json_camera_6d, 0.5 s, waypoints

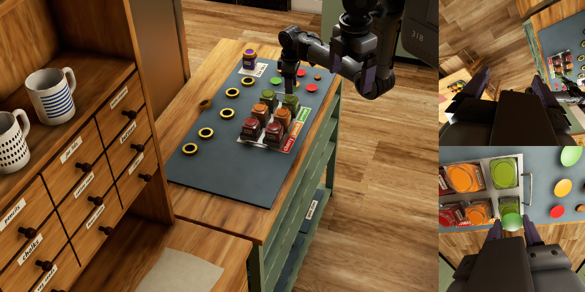R 263 -219 1995, 9 73 67, 33 -66 68, 45. L 303 -159 1253, 8 74 67, -51 -55 67, 94. Base. Camera 1333, -8 -74 -67
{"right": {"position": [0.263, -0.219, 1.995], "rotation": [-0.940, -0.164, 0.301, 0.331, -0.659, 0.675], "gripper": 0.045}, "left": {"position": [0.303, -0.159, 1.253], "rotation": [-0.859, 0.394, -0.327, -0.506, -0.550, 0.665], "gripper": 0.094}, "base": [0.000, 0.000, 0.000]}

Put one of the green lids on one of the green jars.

{"right": {"position": [0.261, -0.207, 1.999], "rotation": [-0.940, -0.165, 0.300, 0.332, -0.656, 0.678], "gripper": 0.035}, "left": {"position": [0.303, -0.159, 1.253], "rotation": [-0.859, 0.395, -0.327, -0.506, -0.550, 0.665], "gripper": 0.094}, "base": [0.000, 0.000, 0.000]}
